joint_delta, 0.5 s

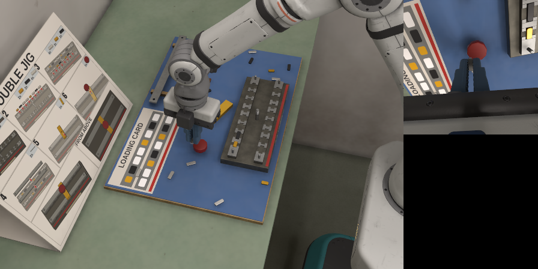R joints -5 26 108 0 45 99, 562 48 68, 1 1 -100, -100 7 -1, 7. Torso joints 429. Camera 269 738 991, 23 -59 -77, -94 -33 -3

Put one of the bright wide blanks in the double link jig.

R591413641496452347493
